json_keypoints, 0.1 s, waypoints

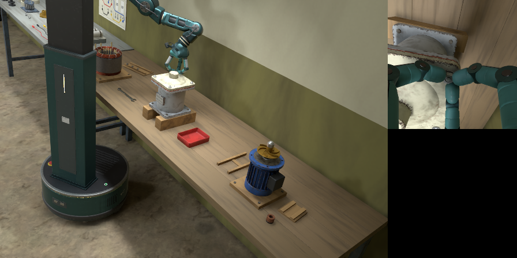R 103 -487 224, -1 0 -100, 66 -75 0, 9, tips 0 -18 136, 8 5 136, -10 6 137. Base. Camera -1611 -1150 986, 82 25 -51, 37 -92 13
{"arm": {"points": [104.1, -486.4, 343.6, 93.5, -475.5, 223.6, 112.9, -497.7, 223.5], "thumb": [0.0, -18.4, 136.5], "index": [8.2, 4.7, 136.0], "middle": [-9.8, 5.7, 137.1]}, "base": [0.0, 0.0, 0.000]}

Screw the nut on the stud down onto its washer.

{"arm": {"points": [104.2, -485.8, 343.9, 91.9, -472.8, 223.9, 114.7, -499.5, 223.8], "thumb": [0.0, -20.3, 136.4], "index": [10.7, 6.2, 135.9], "middle": [-12.3, 6.9, 137.0]}, "base": [-0.4, 0.0, 0.000]}
